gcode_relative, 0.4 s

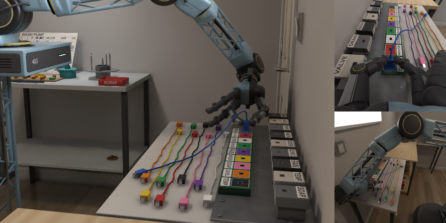R 817 100 56, -2 -85 -53, -100 3 0, 12, tips 0 -18 175, 30 120 161, 0 17 177, -30 117 163. Base. Camera 799 -1277 394, -17 96 -22, 98 17 0

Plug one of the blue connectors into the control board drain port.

G91 G1 X0.3 Y-1.3 Z-5.3 A0.0 B0.0 C0.0 S0.0
M100 (thumb) 0.0 5.0 -3.1
M100 (index) 0.0 -7.9 5.2
M100 (middle) 0.0 -6.9 -4.5
M100 (ring) 0.0 -9.8 6.6
